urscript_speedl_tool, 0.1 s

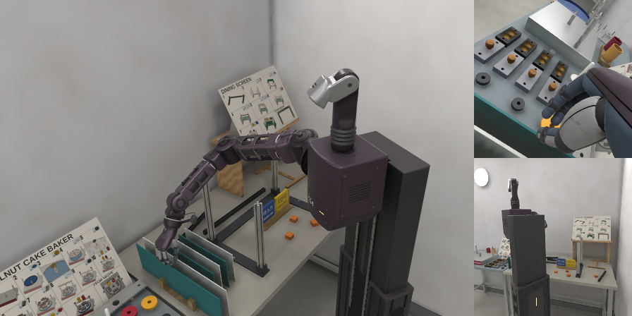R -290 979 1030, 14 98 -10, -65 2 -76, 10, tips 12 29 104, 18 51 105, 3 52 105, -11 53 102, -23 54 92. Base. Camera 1157, -3 50 87, 100 7 0

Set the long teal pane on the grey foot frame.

speedl(in_tool([-0.008, -0.002, 0.028, 0.00, 0.01, 0.04]), a=5)
rq_move(215)
set_thumb([0.000, 0.000, 0.000])
set_index([0.000, 0.000, 0.000])
set_middle([0.000, 0.000, 0.000])
set_ring([0.000, 0.000, 0.000])
set_little([0.000, 0.000, 0.000])
set_base([0.000, 0.000, 0.00])
